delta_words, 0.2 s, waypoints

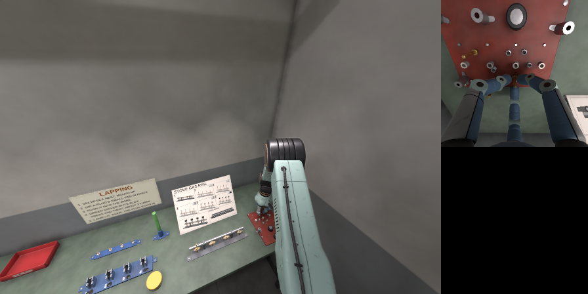R 242 762 576, 0 100 0, -99 0 15, 13, tips 0 -15 147, 12 7 147, -13 8 147. Base. Camera 800, 0 49 87, 100 0 0

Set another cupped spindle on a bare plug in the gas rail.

R right 0 close 11t500506500i495498500m505497500
